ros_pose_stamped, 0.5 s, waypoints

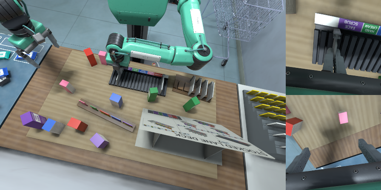R 514 -365 253, -1 0 -100, 92 -38 -1, 110. L 458 -81 73, 0 0 -100, 16 99 0, 3. Base. Camera 876 19 728, -39 5 -92, -3 100 7
right_pose: {position: {x: 0.5142, y: -0.3654, z: 0.2525}, orientation: {x: -0.831, y: -0.556, z: 0.002, w: 0.002}}
right_gripper: {position: 0.1100}
left_pose: {position: {x: 0.4581, y: -0.0807, z: 0.0725}, orientation: {x: 0.083, y: 0.997, z: -0.001, w: 0.002}}
left_gripper: {position: 0.0031}
base: {forward: 0.0000, left: 0.0000, turn_left: 0.000}

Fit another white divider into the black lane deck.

right_pose: {position: {x: 0.5149, y: -0.3654, z: 0.2529}, orientation: {x: -0.831, y: -0.556, z: 0.002, w: 0.002}}
left_pose: {position: {x: 0.4581, y: -0.0809, z: 0.0725}, orientation: {x: 0.083, y: 0.997, z: 0.001, w: 0.001}}
left_gripper: {position: 0.0191}
base: {forward: 0.0000, left: -0.0001, turn_left: 0.000}
